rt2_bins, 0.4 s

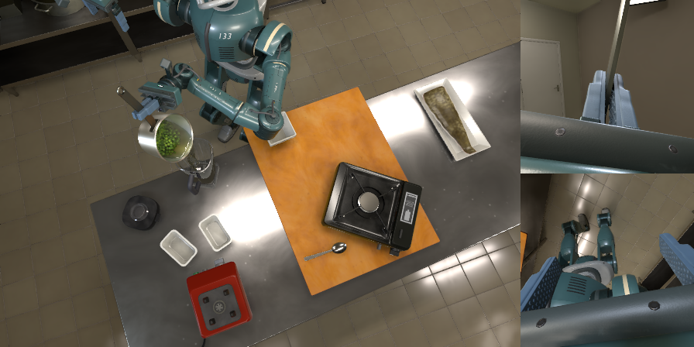R 333 -208 506, -1 0 -100, 0 -100 0, 110. L 550 80 533, 91 7 40, 18 -95 -24, 6. Camera 732 560 1343, -24 -14 -96, -51 86 1

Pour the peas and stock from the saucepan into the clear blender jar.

0 128 128 128 128 128 128 0 122 160 127 87 121 125 254
